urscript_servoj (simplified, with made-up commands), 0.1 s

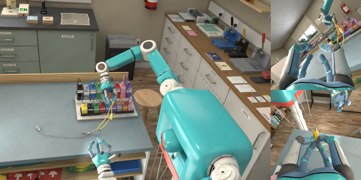R joints 41 103 -65 98 161 -80 20, 307 -412 204, -14 83 -53, 76 -25 -60, 6, tips 0 -12 122, 13 0 123, 0 8 120, -7 0 119. L joints 60 20 -83 81 -133 -33 -74, 418 -150 184, 8 -96 26, -100 -8 1, 30, tips 0 22 123, 22 0 123, 0 -22 123, -22 0 123. Torso joints 512. Base. Camera 578 746 1123, -27 -78 -56, -96 24 12
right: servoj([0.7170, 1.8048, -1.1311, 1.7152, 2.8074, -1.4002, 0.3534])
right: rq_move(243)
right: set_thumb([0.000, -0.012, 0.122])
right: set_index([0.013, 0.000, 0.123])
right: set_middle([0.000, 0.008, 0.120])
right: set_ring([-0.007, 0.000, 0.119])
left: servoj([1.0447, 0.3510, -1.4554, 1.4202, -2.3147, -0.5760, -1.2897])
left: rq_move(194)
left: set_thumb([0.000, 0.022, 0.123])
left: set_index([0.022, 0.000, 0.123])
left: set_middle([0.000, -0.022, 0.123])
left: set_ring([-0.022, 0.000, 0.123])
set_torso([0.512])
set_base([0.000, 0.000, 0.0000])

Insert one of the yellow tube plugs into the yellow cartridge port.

right: servoj([0.7211, 1.7945, -1.1299, 1.7050, 2.8030, -1.4044, 0.3609])
right: rq_move(255)
right: set_thumb([0.000, -0.003, 0.117])
right: set_index([-0.002, 0.000, 0.114])
right: set_middle([0.000, -0.001, 0.114])
right: set_ring([0.002, 0.000, 0.114])
left: servoj([1.0493, 0.3479, -1.4600, 1.4073, -2.3161, -0.5847, -1.2796])
left: set_thumb([0.000, 0.021, 0.123])
left: set_middle([0.000, -0.021, 0.123])
left: set_ring([-0.022, 0.000, 0.124])
set_base([-0.031, 0.000, 0.0000])
